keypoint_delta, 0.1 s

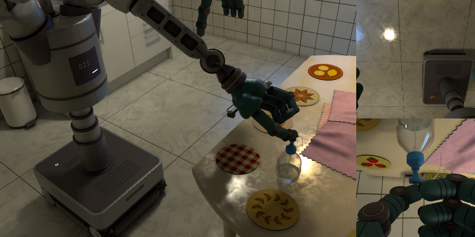R 305 757 918, 70 64 -33, 42 0 91, 0, tips 0 1 231, 37 18 174, 0 17 173, -37 18 174. L 118 556 1428, 0 100 0, -64 0 -77, 202, tips 0 120 232, 37 -117 234, 0 -117 234, -37 -117 234. Camera 959, -5 59 81, 100 9 0

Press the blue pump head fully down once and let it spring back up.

R499514501498500500498500500t500499501i500500500m500500500r500500500 L500500500
